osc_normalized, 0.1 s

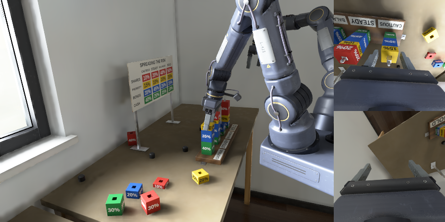R 578 -330 324, 17 2 -99, -11 99 0, 110. L 347 275 152, 18 11 -98, -51 86 0, 63. Base. Camera -318 910 493, 80 -52 -29, -56 -83 -6

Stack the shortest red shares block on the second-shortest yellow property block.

[0.000, 0.000, 0.000, 0.000, 0.000, 0.000, -1.00, -0.005, 0.027, 0.103, -0.005, 0.009, 0.000, -0.14, 0.000, 0.000, 0.000]
